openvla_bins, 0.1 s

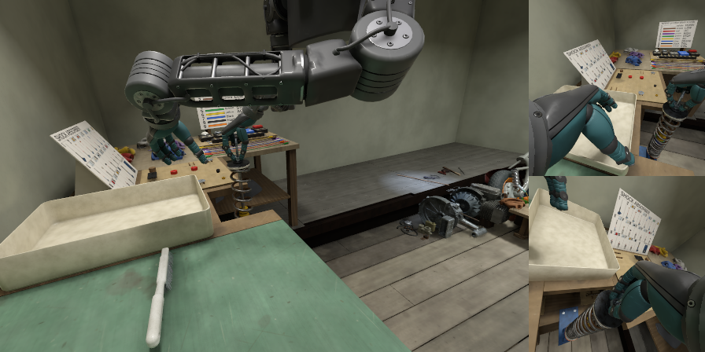R -88 -63 799, 7 94 34, -95 -4 31, 11, tips 14 32 124, 23 55 125, 6 60 125, -10 44 56. L -182 -47 598, 36 66 66, 79 16 -59, 91, tips 15 6 124, 21 -99 125, 4 -100 125, -13 -99 121. Base. Camera 1182, -7 -94 -35

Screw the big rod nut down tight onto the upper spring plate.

128 128 128 128 128 128 32 128 125 128 128 130 128 128 130 128 128 128 128 128 128 128 128 128 128 241 128 128 128 128 128 128 128 128 128 128 128 128 128 128 128
